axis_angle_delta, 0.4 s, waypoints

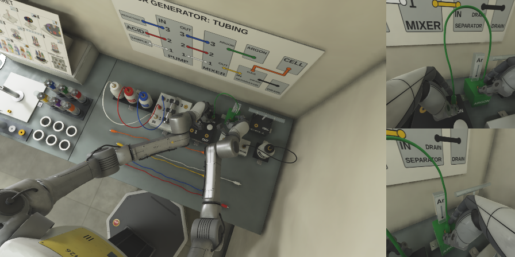R 785 -66 79, 32 49 -81, 86 -51 4, 14, tips 15 29 134, 16 72 136, 7 47 80, -11 43 71. L 745 27 64, 23 -52 -83, -94 -34 -4, 13, tips 15 -30 134, 17 -72 135, 7 -47 79, -11 -43 71. Base. Camera 409 -96 1231, 19 14 -97, 58 -81 0

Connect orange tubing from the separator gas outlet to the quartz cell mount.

right position: -0.3 -0.4 0.7; rotation: 0.87 -0.45 -0.22 0.1; gripper: 1.3; thumb: 0.0 0.0 0.0; index: 0.0 0.0 0.0; middle: 0.0 0.0 0.0; ring: 0.0 0.0 0.0
left position: -0.3 0.7 1.1; gripper: 1.3; thumb: 0.0 0.0 0.0; index: 0.0 0.0 0.0; middle: 0.0 0.0 0.0; ring: 0.0 0.0 0.0
base: 0.0 0.0 0.0
